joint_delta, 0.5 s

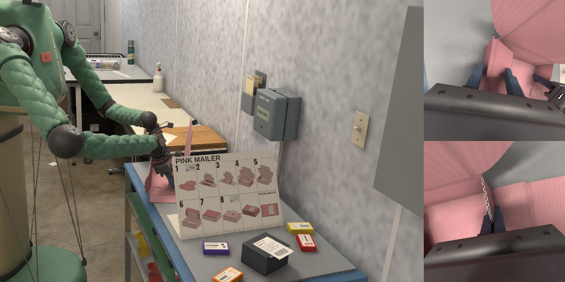R joints 57 35 -91 102 36 -64 65, 741 -62 27, 41 10 -91, 23 -97 0, 3. L joints 13 36 -40 118 15 -68 70, 674 149 76, 60 -18 -78, 20 -91 36, 44. Torso joints 858. Base. Camera 1149 -1908 893, -12 94 -33, 99 15 6

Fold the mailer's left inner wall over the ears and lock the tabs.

R497496499491503502497498 L503496501500498492503499 T499 B500500500
